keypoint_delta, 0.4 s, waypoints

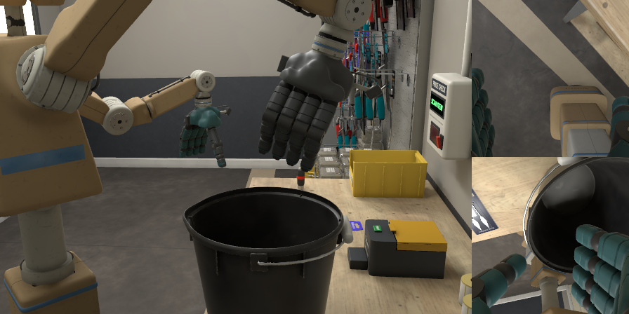R 102 248 890, -33 94 2, -35 -11 -93, 62, tips 0 -45 180, 43 42 183, 14 42 183, -14 42 183, -43 42 183. L -123 489 1667, 0 100 0, 61 0 -79, 156, tips 0 97 180, 43 -93 183, 14 -93 183, -14 -93 183, -43 -93 183. Camera 1514, -1 29 96, 100 3 0

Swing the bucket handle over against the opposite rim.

R532507467463488506538511486t500499500i500500500m500500500r500500500l500500500 L500500500500500500500500500
